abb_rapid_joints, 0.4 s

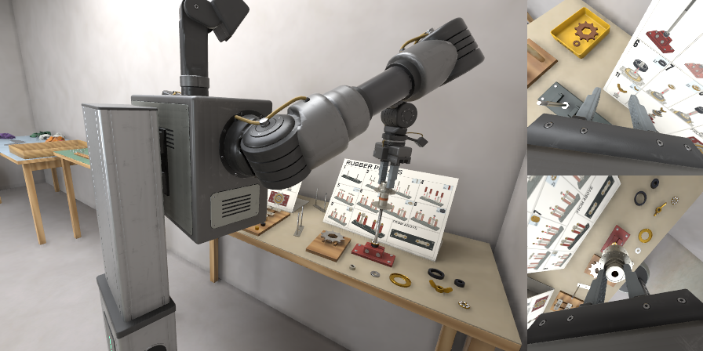R joints 123 23 -125 89 -70 31 1, 575 -243 265, 0 0 -100, -48 -88 0, 31. L joints 116 66 -129 123 -75 -37 5, 490 524 156, 47 40 -79, 65 -76 0, 50. Torso joints 774. Base. Camera -235 -571 488, 64 72 -27, 76 -65 5
T_ROB_R: MoveAbsJ [123.4,23.2,-124.8,89.2,-70.3,30.8,0.7], vmax, fine, tool0;
T_ROB_R: g_MoveTo 30.6;
T_ROB_L: MoveAbsJ [115.8,66.1,-128.5,123.1,-75.3,-37.4,5.2], vmax, fine, tool0;
T_ROB_L: g_MoveTo 49.6;
Set_torso [774.2];
Set_base [0.0,0.0,0.0];

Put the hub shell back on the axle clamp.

T_ROB_R: MoveAbsJ [122.7,23.5,-124.6,89.8,-69.8,29.8,1.2], vmax, fine, tool0;
T_ROB_R: g_MoveTo 19.5;
T_ROB_L: MoveAbsJ [115.8,66.1,-128.6,123.2,-75.3,-37.5,5.2], vmax, fine, tool0;
